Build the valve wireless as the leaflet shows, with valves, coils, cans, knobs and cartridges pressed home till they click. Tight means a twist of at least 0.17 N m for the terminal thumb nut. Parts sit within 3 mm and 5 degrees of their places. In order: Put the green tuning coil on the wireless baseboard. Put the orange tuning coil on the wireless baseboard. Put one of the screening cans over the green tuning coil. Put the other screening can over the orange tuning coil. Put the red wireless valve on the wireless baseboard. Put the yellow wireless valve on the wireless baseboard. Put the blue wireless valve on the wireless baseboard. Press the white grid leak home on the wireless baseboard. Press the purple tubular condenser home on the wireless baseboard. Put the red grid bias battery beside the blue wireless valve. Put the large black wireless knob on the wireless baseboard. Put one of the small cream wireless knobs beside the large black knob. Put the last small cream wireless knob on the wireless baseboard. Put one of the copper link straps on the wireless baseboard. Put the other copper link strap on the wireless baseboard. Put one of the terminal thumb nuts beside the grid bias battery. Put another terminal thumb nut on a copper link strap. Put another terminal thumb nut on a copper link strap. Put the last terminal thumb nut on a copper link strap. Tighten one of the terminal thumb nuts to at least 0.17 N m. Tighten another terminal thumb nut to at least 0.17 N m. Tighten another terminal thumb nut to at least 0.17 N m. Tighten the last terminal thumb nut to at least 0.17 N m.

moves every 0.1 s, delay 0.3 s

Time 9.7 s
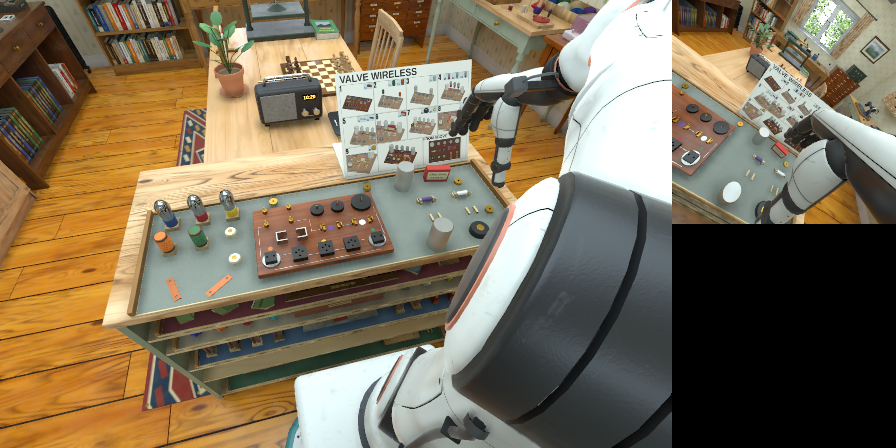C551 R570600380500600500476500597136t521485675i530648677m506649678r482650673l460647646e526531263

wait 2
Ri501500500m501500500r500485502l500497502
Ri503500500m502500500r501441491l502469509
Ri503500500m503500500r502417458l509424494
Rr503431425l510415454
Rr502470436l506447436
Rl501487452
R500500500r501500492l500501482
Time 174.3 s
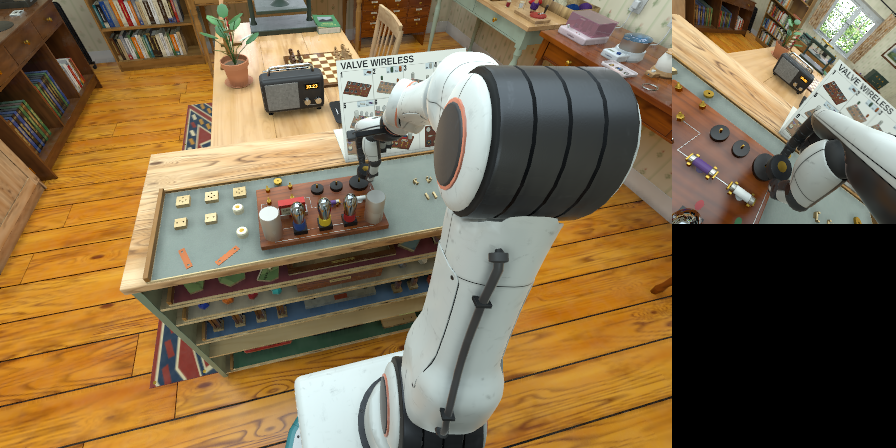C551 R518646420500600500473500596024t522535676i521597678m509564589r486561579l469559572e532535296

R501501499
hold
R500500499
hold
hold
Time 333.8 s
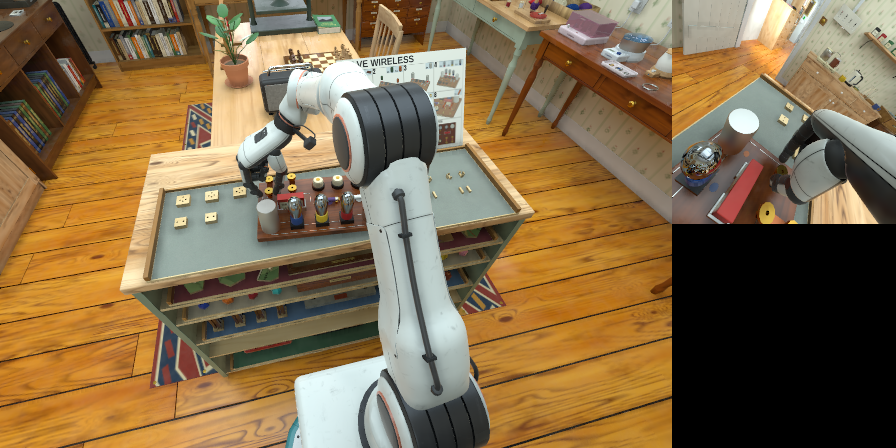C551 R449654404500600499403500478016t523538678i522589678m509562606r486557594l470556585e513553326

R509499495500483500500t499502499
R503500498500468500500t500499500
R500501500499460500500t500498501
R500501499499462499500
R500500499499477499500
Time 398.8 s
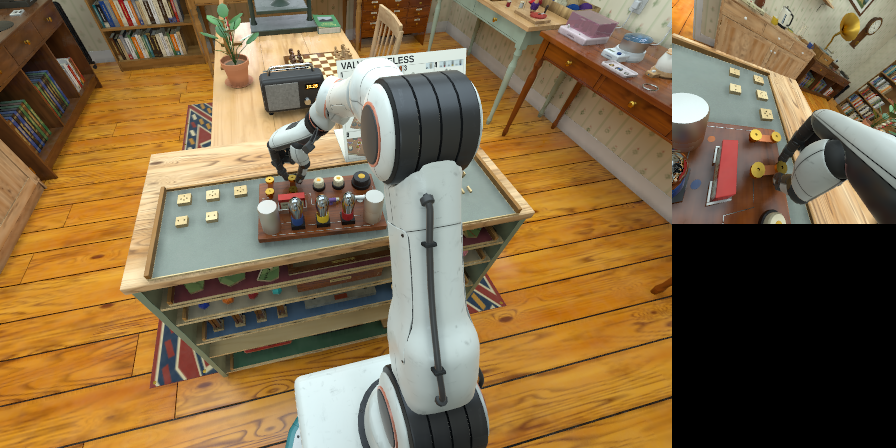C551 R466655420500600500409500542006t518547676i522586678m510564589r486561579l469559572e521547319

hold
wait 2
R501499499500500500500
Rt513525492
hold
hold
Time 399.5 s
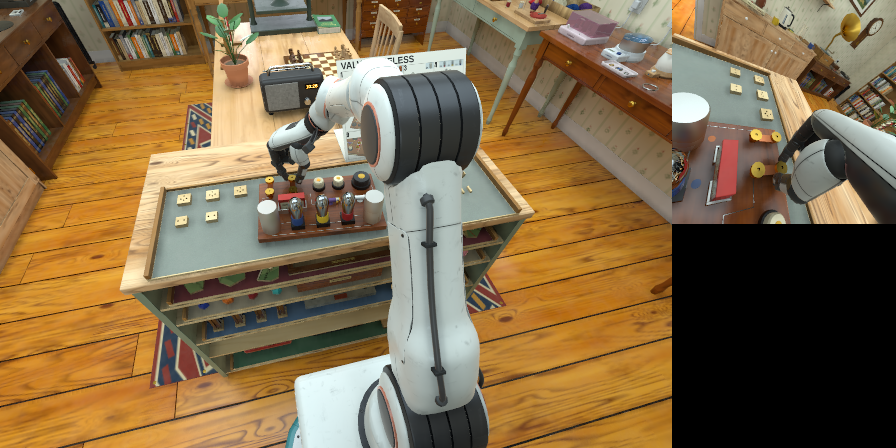C551 R466655420500600500409500541006t518547676i522586678m510564589r486561579l469559572e521547319

Rt509518495i502484495
Rt503505499i501495499
Rt500499500i500501500
Ri500501500
Rt501498500i499502500
Rt501498500i499502500
Rt502494500i499506499m500500503r500499502l500499502
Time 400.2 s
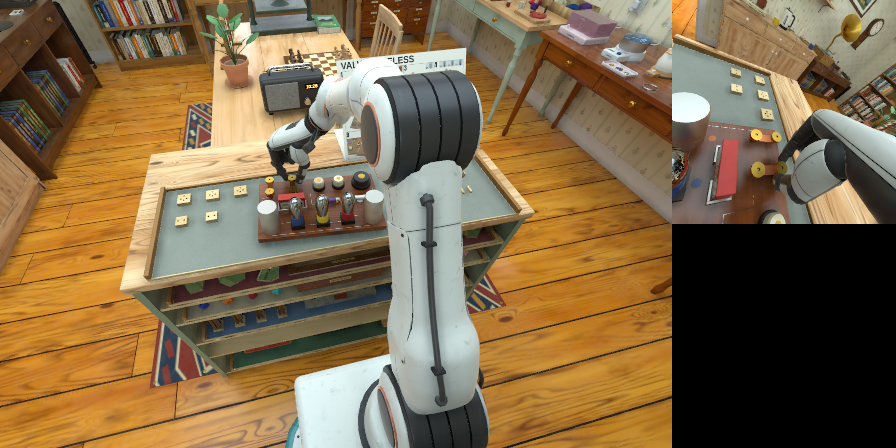C551 R466655420500600500409500541009t517546676i522587678m510564589r486561579l469559572e521547319

Rt502494500i499506499m500498507r500498506l501498505
Rt502496500i500504500m500496508r500495507l502496506
Rt502499500m499500507r500498508l501498507
Rm499501506
Ri500499500m499501506r500500506l500500505
Rm500500503r500500503l500500503
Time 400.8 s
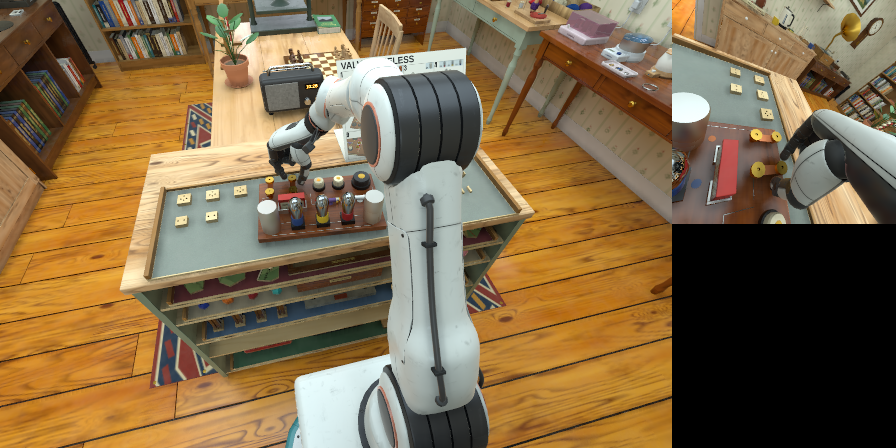C551 R466655420500600500409500541017t520539676i521595678m510561596r486557586l470556578e521547319

Rm500500503r500500503
Rm500500503l501500501
R501497499
R501492500500501500500m500500502
R502487500500500500500
R502486497500493500500
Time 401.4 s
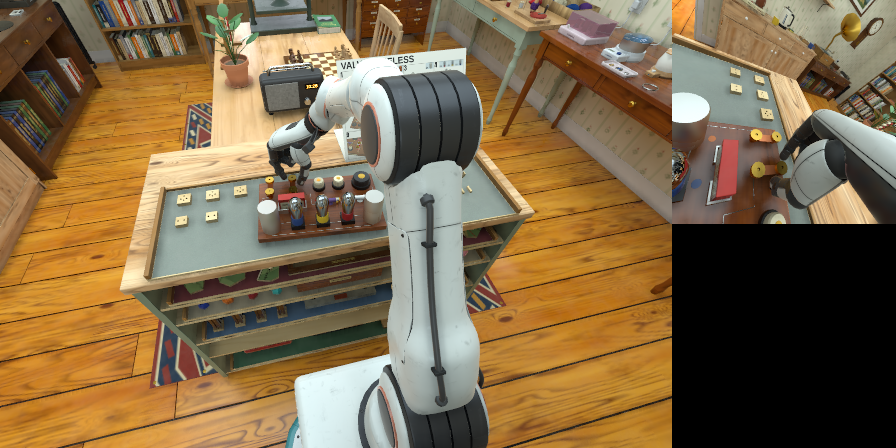C551 R466655420500600500409500541018t521539676i522595678m509562604r486558593l470556584e521547319

R502488494500485500500r500499500
R502493489500478500500
R502497486500473500500
R502499484499470500500
R503500484499470500500
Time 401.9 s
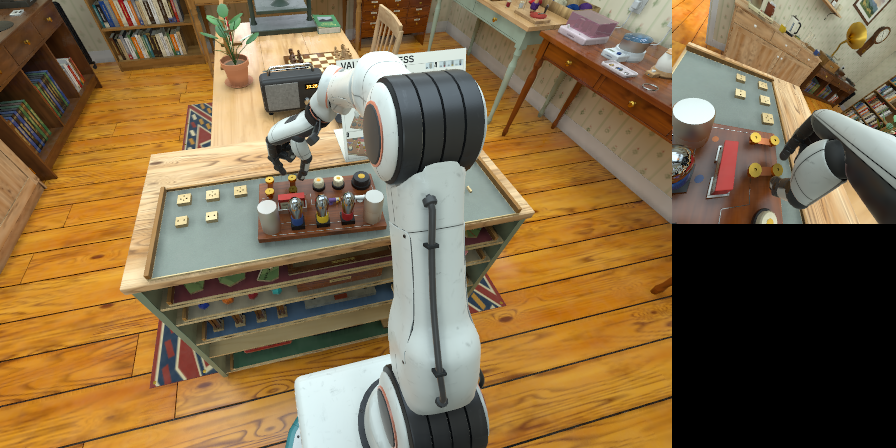C551 R467649419500600500405500532018t521539676i522595678m509562605r486557594l470556584e521547319

R503500485499470500500
R502502486498472499500
R501506490498479499500
R501510494498487500500
R501512497498493500500
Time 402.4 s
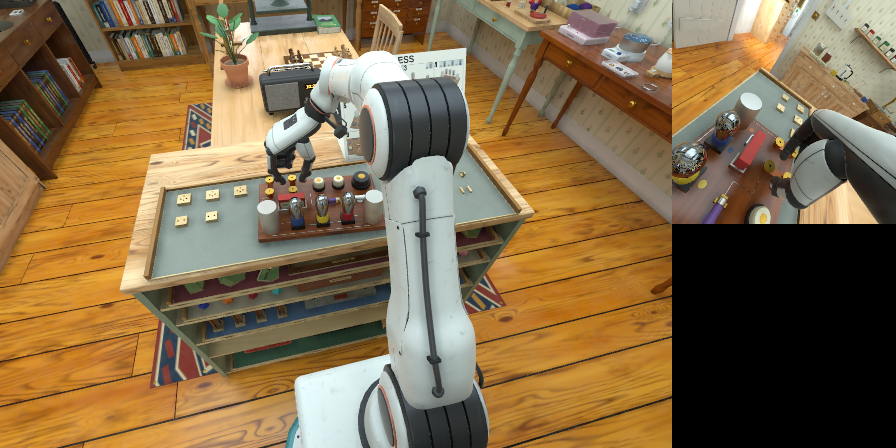C551 R468649411499600502403500478018t521539676i522595678m509562605r486557594l470556584e520552326

R500513498
R500507499
R501502499
hold
hold
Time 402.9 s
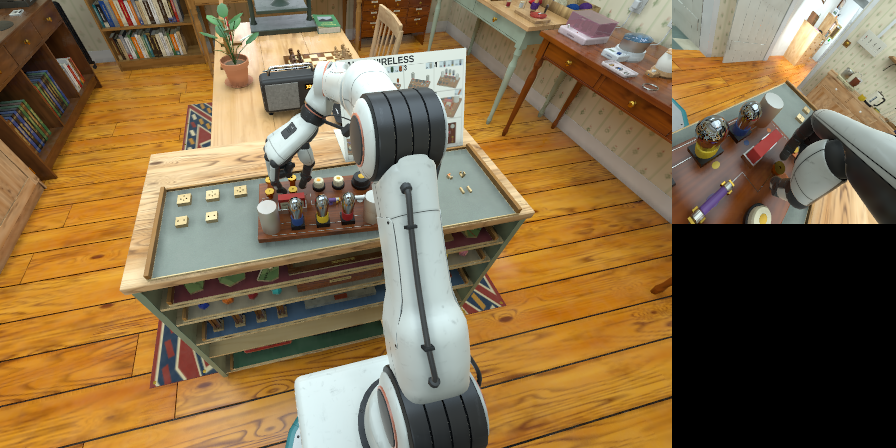C551 R468654408500600500410500456018t521539676i522595678m509562605r486557594l470556584e518557331

R500499499500501500500
R500499500t500502501i499497500
R500498500500501500500t500507500i500491500
Rt500511500i501487500
R501499499t500503499i500496499
Rt501509497i502490496m500500497r500501498l500500498
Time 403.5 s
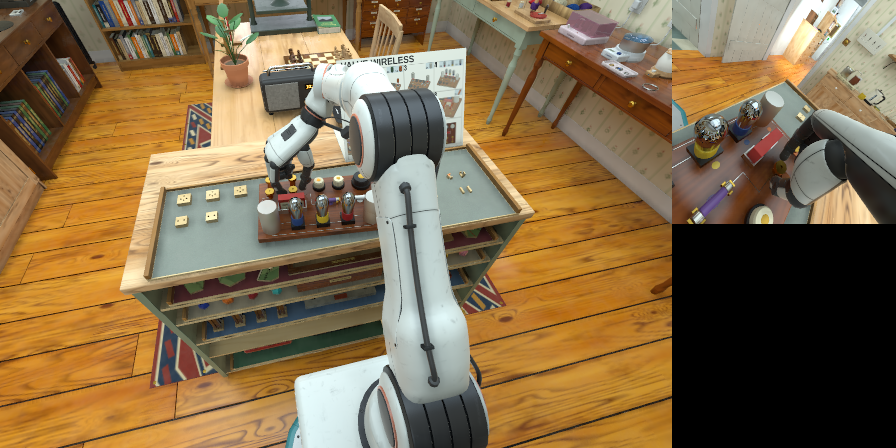C551 R468655408500600500410500457017t521539676i521594678m509562605r486557594l470556584e518558332

Rt502518494i503482493m500499495r500500496l500500496
R501499499500501500500t503523493i504477492m500499495r500500496l501500496
R501498499500507500500m500500495r500500496l501501496
R501498499501513500500t503522493m500500495r499500496l501501496
R502499499501515500500i503478492m500500496r499500496
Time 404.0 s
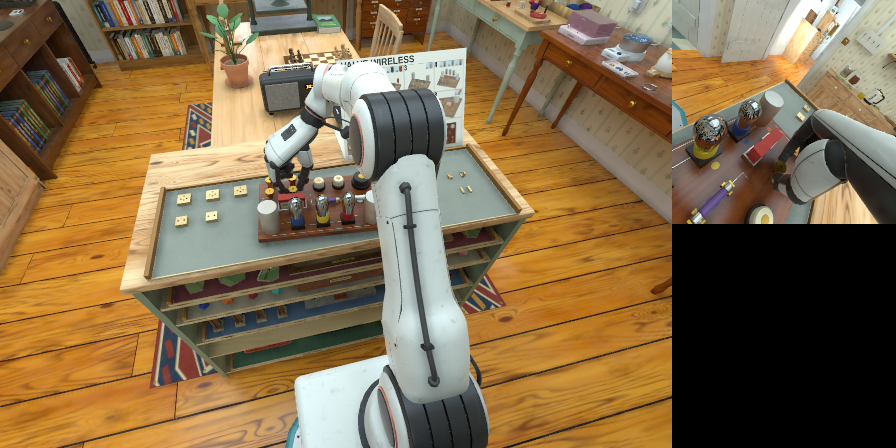C551 R468655408500600500409500457005t521547676i522586678m509561602r486557591l470556581e518557332

R502499499501516500500t505522493m500500496r500501496l500501497
R501498500501517501500t507522493m500500496r500501496l500501497
R502498500501516501500
R502499499500515500500m500500496r499501497l500501497
R501499498500514500500
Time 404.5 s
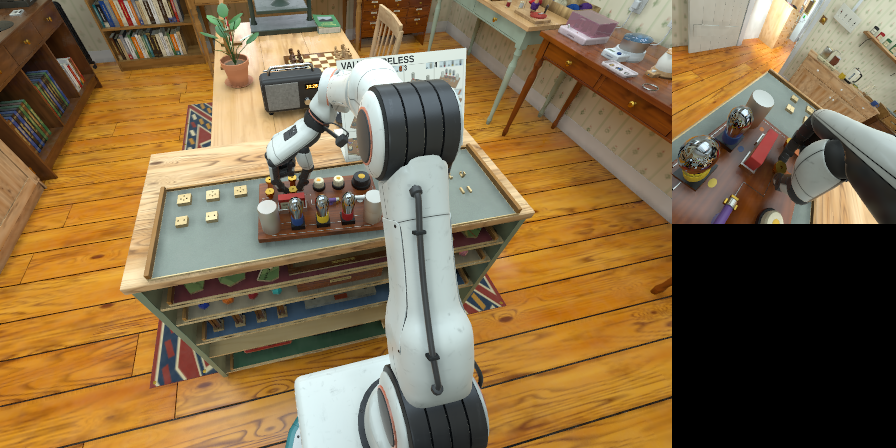C551 R468655408500600500402500481005t517547676i522586678m509562595r486557584l470557576e520552327

R501499497501514500500t508522493m500501497r500502498l500501498
R501499497501514500500
R501499498501513500500t509522493m500502499r500502499
R501499498500512500500
R501499497500512500500
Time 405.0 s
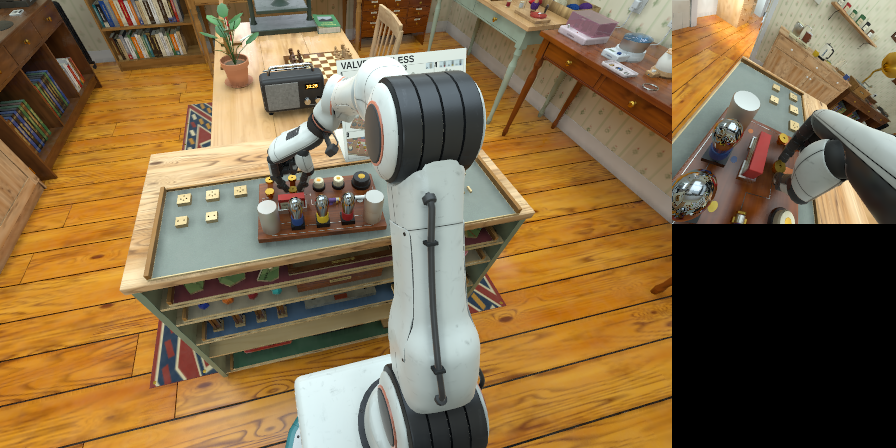C551 R468655409500600500400500509005t517548675i522586677m510562590r486559580l469559572e522547320

R501499498501512500500
R501499498501512500500t512522493r499501499
R501499498500511500500
hold
R501499499501502500500
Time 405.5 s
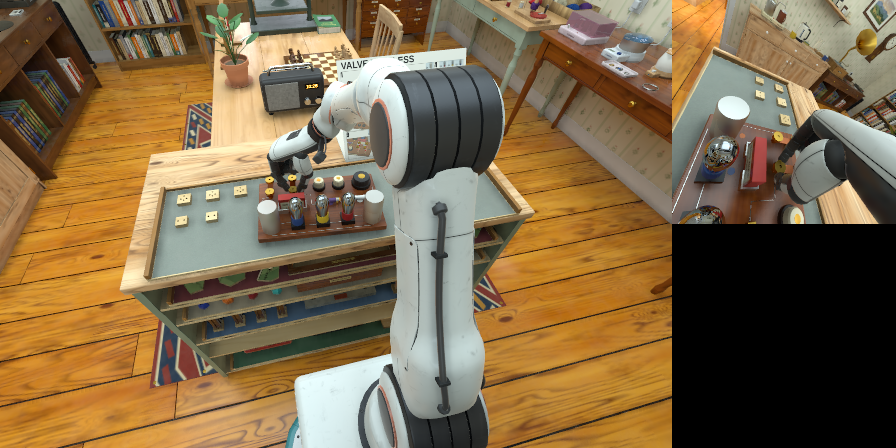C551 R468655409500600500405500531005t517548675i522586677m510564589r486560580l469559572e522543314

hold
hold
Rt508517495i502484495
Rt503506499i501495499
Rt500499500i500501500
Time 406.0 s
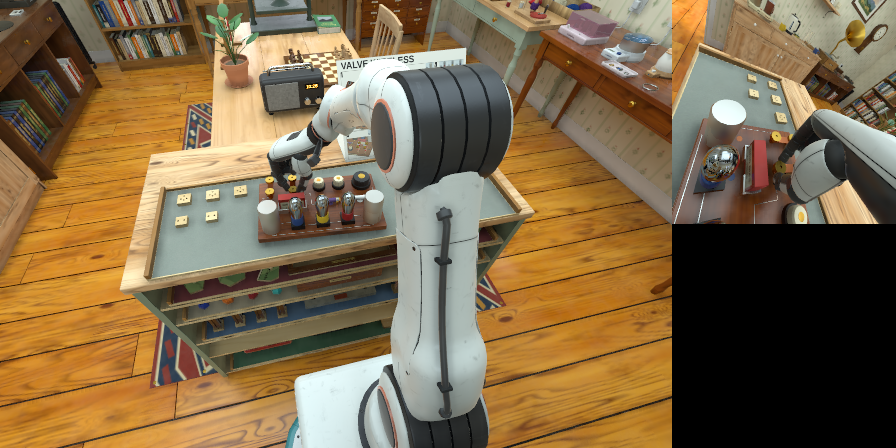C551 R468655409499600500407499538006t518548676i522586678m510564589r485561579l469559572e522542311

Rt500499500i500501500
Rt501498500i500501500
R501499499500501500500t501498500i500502500
Rt501494500i499505500m500499502r500499502l500499502
Rt502494500i499506499m500501505
Ri499503500m499500507r500497508l500499506
Rt502498500m500496508r500498506l502496506
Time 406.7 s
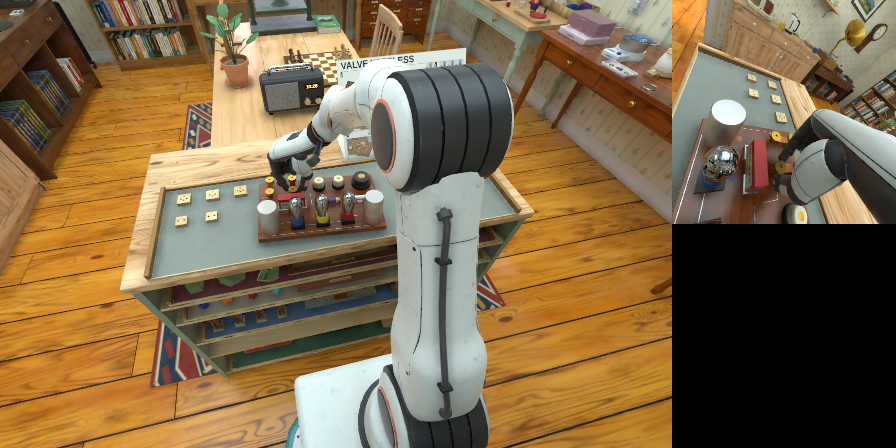C551 R468655408500600500408500539010t518545676i522589678m510564589r485561579l469559572e522542311

Rm499498509l501498508
Rt501499501m500500507r500500503l501499506
Rm499502505r500500503
Rm500500503r500500503l501500502
Rm500500502r500500503l501500501
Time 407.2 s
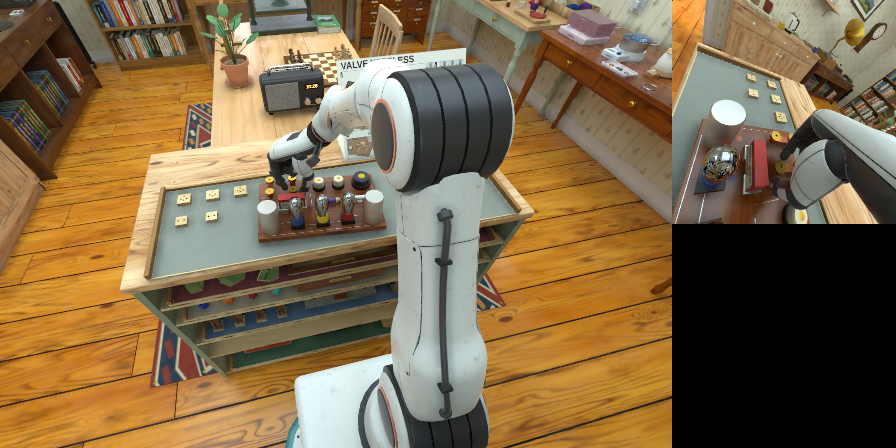C551 R468655408500600500408500539017t520539676i521595678m509560600r486558587l469555580e522542311

R501498499r500500503
R501490499
R499481499r500500502
R490473500500499500500
R479469502500498499500
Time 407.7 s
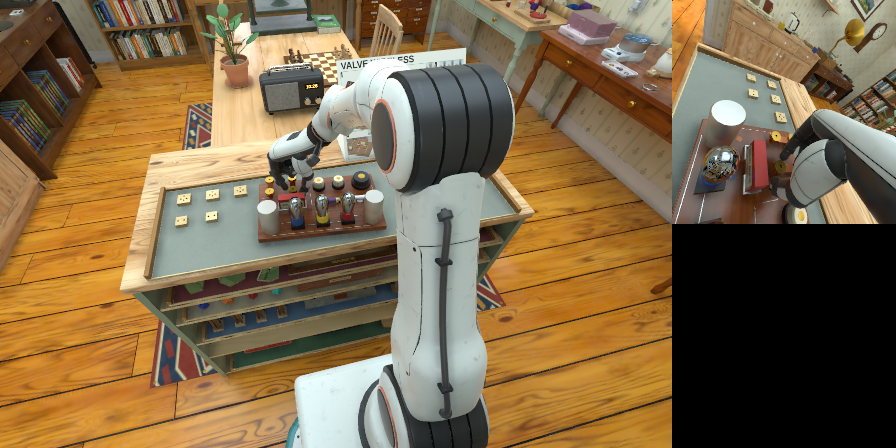C551 R468654408500600500408500539018t521538677i521594678m509562605r486558592l470555584e522542311

R465472503500497499500
R456477504500497500500t501498500i500502500
R451480505500497501500t501492500i500508500
R451480505500497501500t500487500i500513500
R451481505500497500500t500485500i500515500
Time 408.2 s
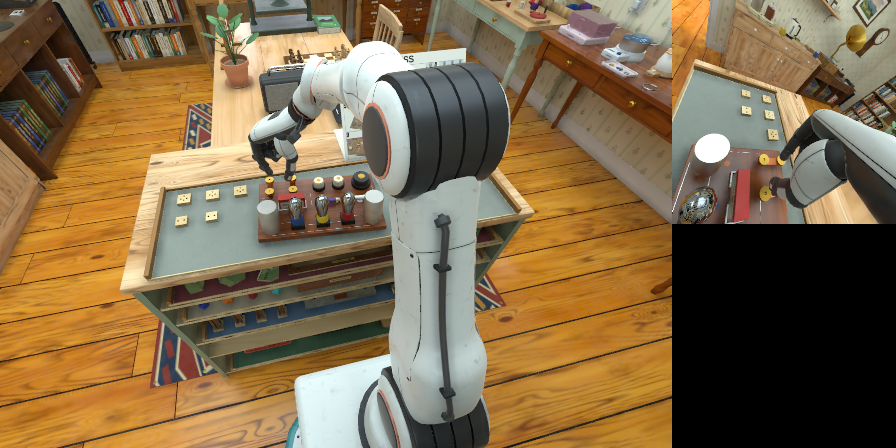C551 R457640410501600500407500536018t521538677i521594678m509562605r486557594l470555584e520541309

R451481504501497501500
R454482504501498501500
R458485504501498501500
R469494503
R482503502500499502500
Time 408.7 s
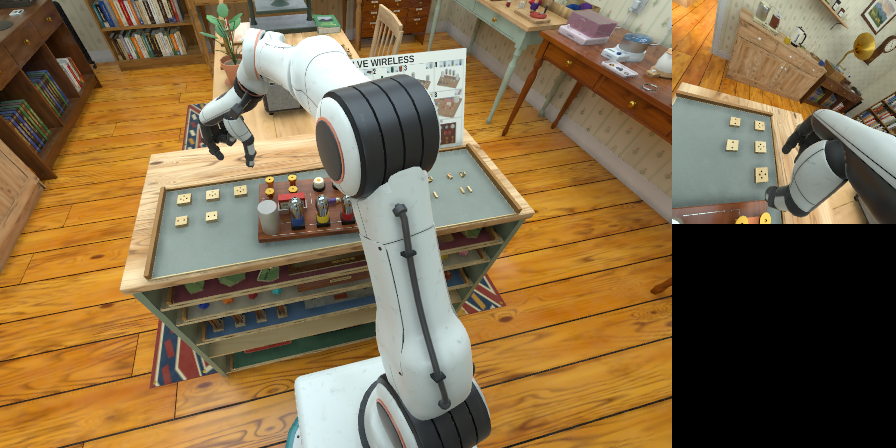C551 R429630412501600500405501530043t521522677i522611678m509562605r486557594l470555584e510547315

R493503501
hold
R501499499501500501500
hold
R502499499
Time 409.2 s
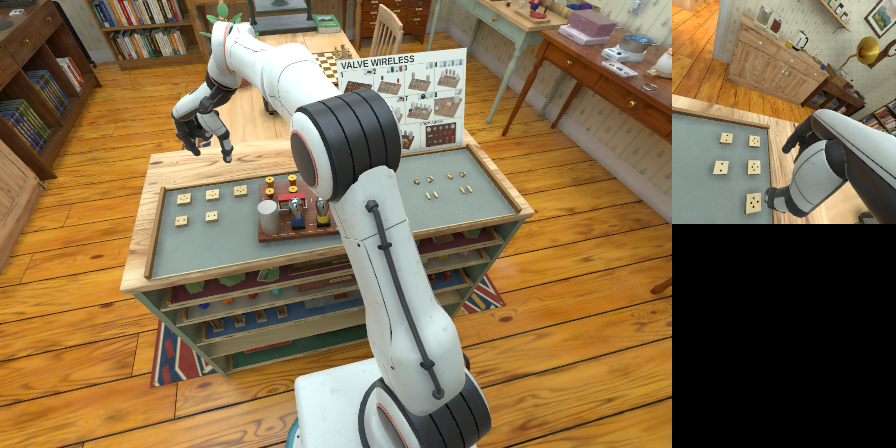C551 R417629413500600499404501528045t522521677i522612678m509562605r486557594l470555584e503553320

hold
hold
hold
hold
hold
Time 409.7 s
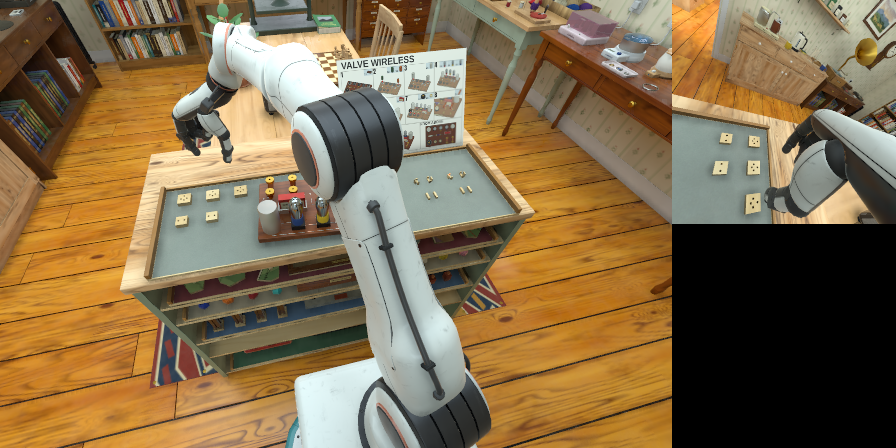C551 R417629413500600500404500528045t522521677i522612678m509562605r486557594l470555584e503552320

hold
hold
hold
hold
hold
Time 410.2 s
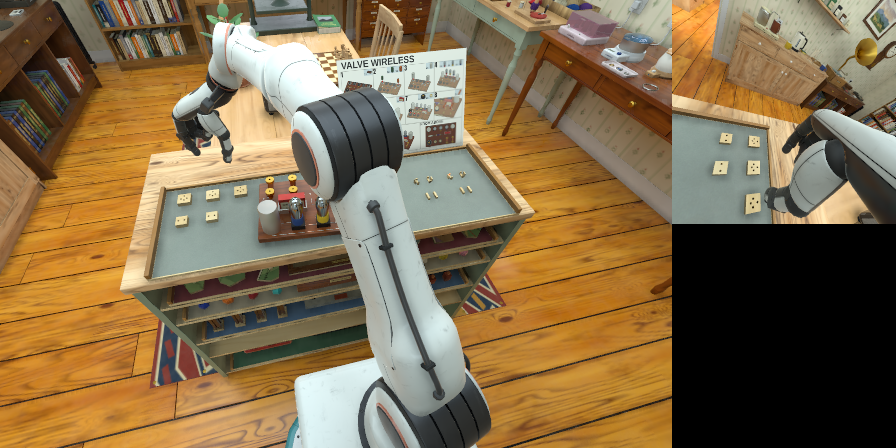C551 R417629413500600500404500528045t522521677i522612678m509562605r486557594l470555584e503552320

hold
hold
hold
hold
hold
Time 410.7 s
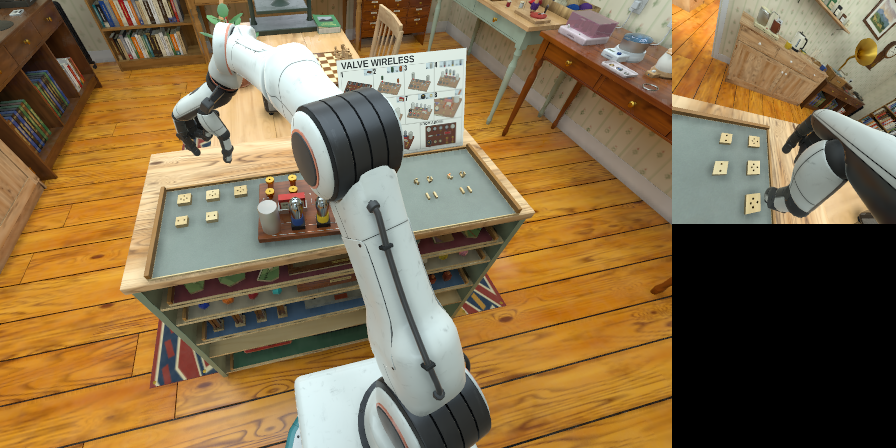C551 R417629413500600500404500528045t522521677i522612678m509562605r486557594l470555584e503552320

done
